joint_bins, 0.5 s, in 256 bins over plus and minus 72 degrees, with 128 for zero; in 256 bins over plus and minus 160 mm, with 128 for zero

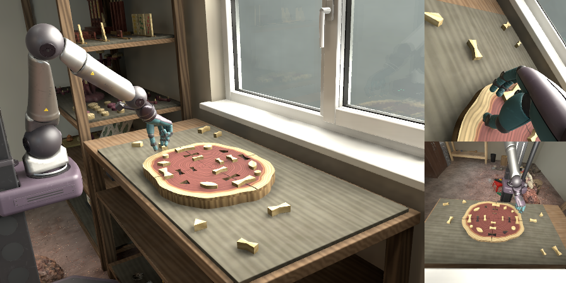R joints 75 26 73 124 -8 18 -37, 459 -5 86, 2 -4 -100, 85 53 0, 40, tips 15 20 125, 24 74 125, 6 74 125, -10 40 66, -21 39 60. Torso joints 516. Base. Camera -97 -1412 582, 46 83 -31, 86 -50 -6

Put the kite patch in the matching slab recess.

79 127 108 119 125 127 145 105 128 128 128 128 128 128 128 128 128 128 128 128 128 128 128 128 128 128 128
